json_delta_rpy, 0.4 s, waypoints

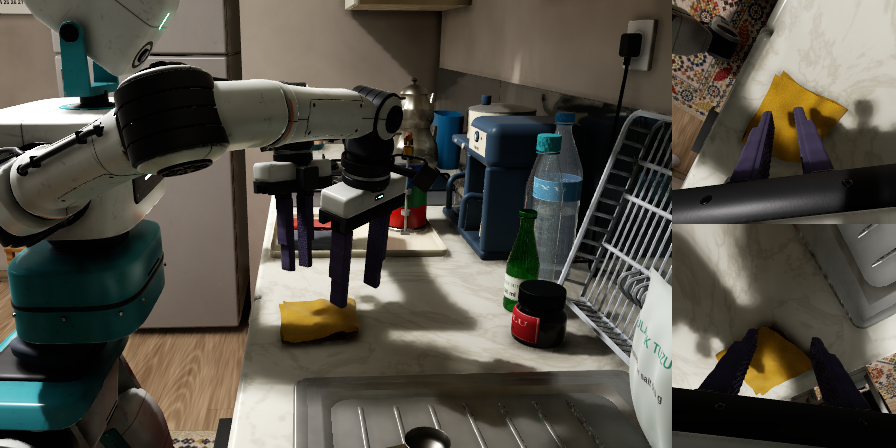R 462 -153 102, -5 18 -98, -70 -71 -9, 64. L 376 -13 91, 2 -12 -99, 76 65 -6, 26. Base. Camera 389 -973 446, 5 96 -29, 100 -5 0

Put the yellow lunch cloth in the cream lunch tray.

{"right": {"position": {"x": -12.3, "y": -34.1, "z": 2.0}, "rotation": {"roll": 2.6, "pitch": 0.8, "yaw": -23.3}, "grip": 0.47}, "left": {"position": {"x": 37.6, "y": -4.0, "z": -2.2}, "rotation": {"roll": -2.5, "pitch": -2.0, "yaw": -23.2}, "grip": 0.22}, "base": {"forward": 0.1, "left": -0.1, "turn_left": 0.0}}
